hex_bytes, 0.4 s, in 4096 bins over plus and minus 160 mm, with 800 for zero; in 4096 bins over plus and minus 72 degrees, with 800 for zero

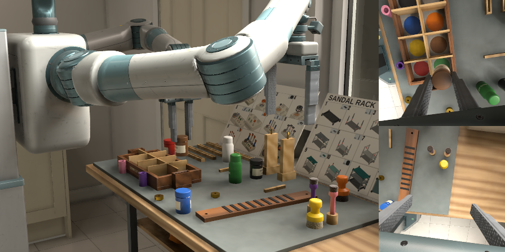R 227 229 1150, 0 100 0, 48 0 -88, 128. L -31 383 1573, 1 100 -1, 86 -1 51, 42. Base. Camera 541, 0 22 98, 100 1 0

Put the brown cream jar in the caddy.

8008047FD800800800000A517FC8EC800800800B56800800800
